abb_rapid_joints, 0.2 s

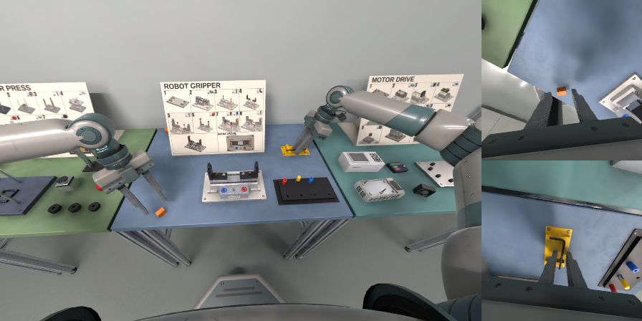R joints 83 52 -86 91 102 -76 127, 643 -286 23, 0 34 -94, -100 1 1, 22. L joints 97 64 -101 131 106 -78 -71, 394 258 53, -22 -22 -95, 71 -71 -1, 50. Torso joints 651. Base. Camera 134 -5 525, 67 -4 -74, -6 -100 0
T_ROB_R: MoveAbsJ [82.8,52.2,-86.2,90.7,101.5,-76.0,126.6], vmax, fine, tool0;
T_ROB_R: g_MoveTo 21.6;
T_ROB_L: MoveAbsJ [96.9,63.8,-101.3,131.2,106.0,-77.9,-70.6], vmax, fine, tool0;
T_ROB_L: g_MoveTo 49.5;
Set_torso [650.9];
Set_base [0.0,0.0,0.0];

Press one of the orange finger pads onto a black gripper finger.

T_ROB_R: MoveAbsJ [84.1,52.6,-85.6,91.5,102.2,-77.4,126.9], vmax, fine, tool0;
T_ROB_L: MoveAbsJ [96.6,63.7,-101.4,131.3,105.6,-77.7,-70.5], vmax, fine, tool0;
